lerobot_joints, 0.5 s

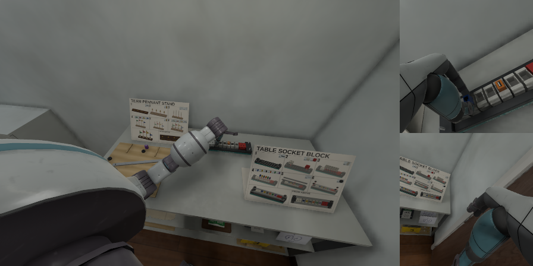R joints -56 51 129 138 117 -101 15, 151 -499 588, 0 0 -100, 100 0 0, 119, tips 21 -14 152, 30 130 154, 6 130 154. L joints 29 25 -18 105 2 -88 48, 690 292 71, 1 0 -100, -87 -50 -1, 4, tips 22 -42 153, 24 -76 154, 9 -56 78. Torso joints 548. Base. Head 34 44. Camera 123 46 731, 59 40 -70, 56 -83 0
{"right_j1.pos": -56.2, "right_j2.pos": 51.2, "right_j3.pos": 129.3, "right_j4.pos": 138.3, "right_j5.pos": 117.1, "right_j6.pos": -100.7, "right_j7.pos": 15.2, "right_grip.pos": 100, "right_thumb_x.pos": 21.3, "right_thumb_y.pos": -13.7, "right_thumb_z.pos": 151.9, "right_index_x.pos": 29.9, "right_index_y.pos": 129.7, "right_index_z.pos": 153.6, "right_middle_x.pos": 5.8, "right_middle_y.pos": 130.3, "right_middle_z.pos": 154.5, "left_j1.pos": 28.8, "left_j2.pos": 25.3, "left_j3.pos": -17.6, "left_j4.pos": 105.0, "left_j5.pos": 1.7, "left_j6.pos": -87.6, "left_j7.pos": 48.5, "left_grip.pos": 3, "left_thumb_x.pos": 21.8, "left_thumb_y.pos": -42.3, "left_thumb_z.pos": 152.6, "left_index_x.pos": 23.8, "left_index_y.pos": -76.2, "left_index_z.pos": 154.3, "left_middle_x.pos": 8.9, "left_middle_y.pos": -56.3, "left_middle_z.pos": 78.1, "t1.pos": 548.2, "forward.pos": 0.0, "left.pos": 0.0, "turn_left.pos": 0.0, "pan.pos": 34.3, "tilt.pos": 44.2}

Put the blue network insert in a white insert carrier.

{"right_j1.pos": -56.2, "right_j2.pos": 51.2, "right_j3.pos": 129.3, "right_j4.pos": 138.3, "right_j5.pos": 117.1, "right_j6.pos": -100.7, "right_j7.pos": 15.2, "right_grip.pos": 100, "right_thumb_x.pos": 21.2, "right_thumb_y.pos": -13.5, "right_thumb_z.pos": 151.9, "right_index_x.pos": 30.0, "right_index_y.pos": 129.5, "right_index_z.pos": 153.6, "right_middle_x.pos": 5.7, "right_middle_y.pos": 130.2, "right_middle_z.pos": 154.5, "left_j1.pos": 28.8, "left_j2.pos": 25.3, "left_j3.pos": -17.6, "left_j4.pos": 105.1, "left_j5.pos": 1.8, "left_j6.pos": -87.8, "left_j7.pos": 48.5, "left_grip.pos": 5, "left_thumb_x.pos": 21.7, "left_thumb_y.pos": -41.1, "left_thumb_z.pos": 152.6, "left_index_x.pos": 23.5, "left_index_y.pos": -78.3, "left_index_z.pos": 154.4, "left_middle_x.pos": 8.9, "left_middle_y.pos": -56.3, "left_middle_z.pos": 78.0, "t1.pos": 548.2, "forward.pos": 0.0, "left.pos": 0.0, "turn_left.pos": 0.0, "pan.pos": 34.2, "tilt.pos": 44.2}
